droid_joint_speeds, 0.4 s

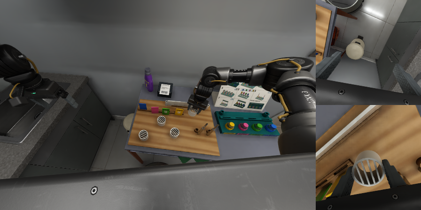R joints 84 38 -110 101 -68 -9 7, 491 -279 94, 1 0 -100, -57 -82 0, 57. L joints 135 56 -130 125 -76 19 150, 415 395 337, 0 0 -100, 4 100 0, 110. Torso joints 887. Base. Camera 122 -4 712, 57 -4 -82, -8 -100 0

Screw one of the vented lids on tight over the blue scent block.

[0.27, 0.55, -0.15, 0.29, -0.01, 0.10, -0.94, 0.57, 0.00, 0.01, 0.00, -0.01, 0.00, 0.00, -0.01, 0.00, 0.000, 0.000, 0.000, 0.000]
